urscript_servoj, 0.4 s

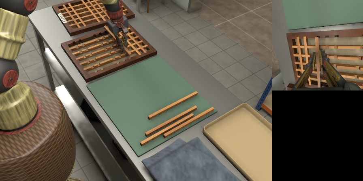R joints -11 42 28 74 -9 25 -52, 718 138 69, 20 -5 -98, -93 31 -21, 11. Torso joints 368. Base. Camera -195 -665 1056, 53 41 -74, 64 -77 3
servoj([-0.1981, 0.7412, 0.4826, 1.2982, -0.1590, 0.4321, -0.9139])
rq_move(234)
set_torso([0.368])
set_base([0.000, 0.000, 0.0000])

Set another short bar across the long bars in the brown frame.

servoj([-0.1952, 0.7584, 0.4886, 1.2916, -0.1572, 0.4184, -0.9165])
rq_move(255)
set_base([0.000, 0.000, 0.0001])
